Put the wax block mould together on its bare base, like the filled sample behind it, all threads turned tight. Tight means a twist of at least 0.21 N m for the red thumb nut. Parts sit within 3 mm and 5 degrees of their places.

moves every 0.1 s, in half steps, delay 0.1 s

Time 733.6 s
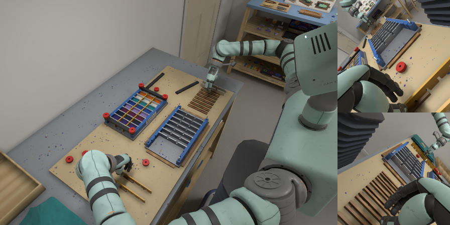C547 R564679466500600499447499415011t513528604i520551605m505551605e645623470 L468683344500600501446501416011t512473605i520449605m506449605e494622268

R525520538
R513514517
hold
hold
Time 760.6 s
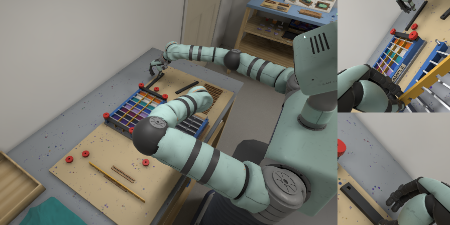C547 R490685490501600499416501554023t513521604i520557605m505557605e579632453 L516670399496600493581499441000t512466605i520456605m506454605e498601330

L512524507500492500500
hold
hold
hold
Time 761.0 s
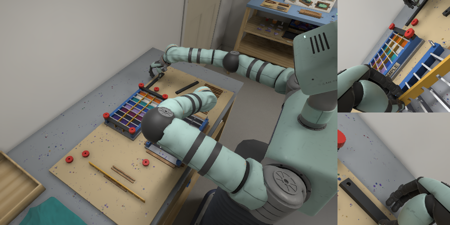C547 R490686490500600499416500554023t513521604i520557605m505557605e579632453 L518674401497600493584499446000t512466605i520456605m506454605e499603333

hold
hold
R502496494
R503494492
R503494492 Lt505484494
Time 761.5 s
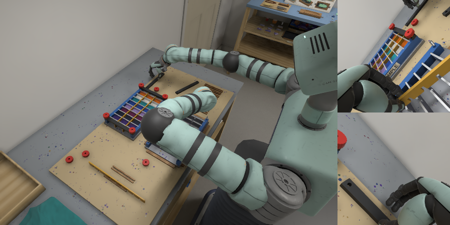C547 R490686489500600499416501554023t513521604i520557605m505557605e579632453 L518674401497600493584499446000t512466605i520456605m506454605e499603333

hold
hold
L502498498502494500500
L502498498502488502500
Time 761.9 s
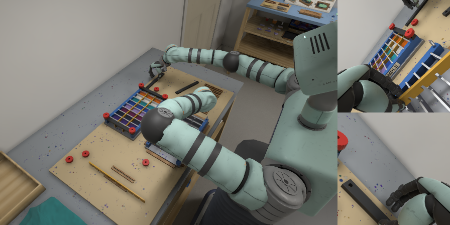C547 R490686489500600499416501554023t513521604i520557605m505557605e579632453 L518675401497600494586500448000t513466605i521456605m506454605e499602333

L502498498500486502500
L500496498500488500500
L500496500502488500500
L502500498502488500500
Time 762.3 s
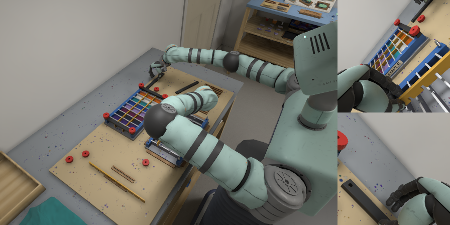C547 R490686489500600499416500554023t513521604i520557605m505557605e579632453 L518675401497600494590500457000t513466605i521456605m506454605e501601336

L502512498500492500500
L500524498
L500526496
L502520496
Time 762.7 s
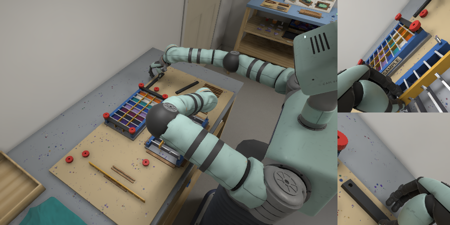C547 R490686489500600499416501554023t513521604i520557605m505557605e579632453 L518680401497600494591500459000t513466605i521456605m506454605e502604338

L502514498
L500510498
L500508498
L502506498
